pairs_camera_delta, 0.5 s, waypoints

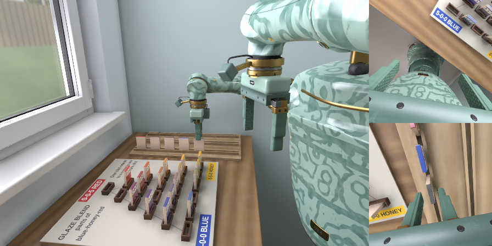R 59 51 1066, 4 95 31, 19 -31 93, 28. L 157 21 535, 4 95 31, -20 -29 93, 110. Base. Camera 466, -4 -95 -31

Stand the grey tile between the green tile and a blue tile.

R: position x=+1 y=+34 z=+11 | L: position x=+0 y=+0 z=+0 | base forward=+0 left=+0 turn_left=+0.0
